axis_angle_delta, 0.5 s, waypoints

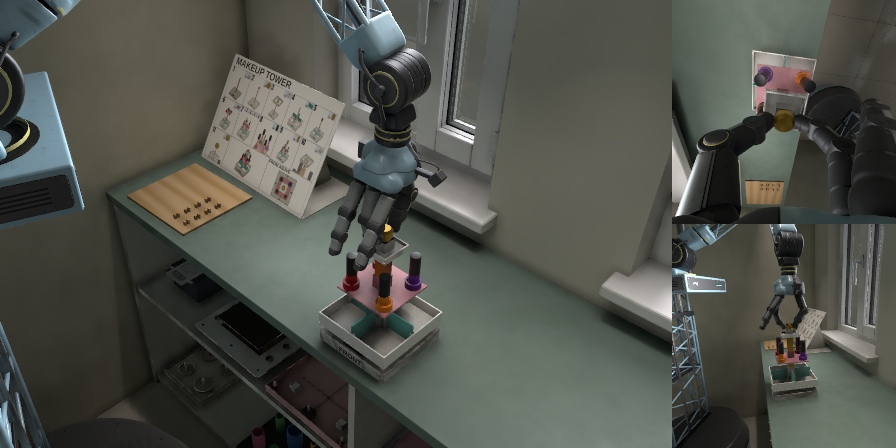R 650 -177 277, -3 -1 -100, -91 -42 3, 23, tips 0 -24 175, 30 107 171, 0 22 178, -30 99 175. Base. Camera 165 -1034 1009, 33 73 -59, 91 -41 0

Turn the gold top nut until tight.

position: 0.0 -0.2 0.1; rotation: -0.01 0.00 -1.00 7.9; gripper: 0.8; thumb: 0.0 1.9 -0.8; index: 0.0 0.0 0.0; middle: 0.0 -2.9 -1.3; ring: 0.0 0.0 0.0
base: 0.0 0.0 0.0
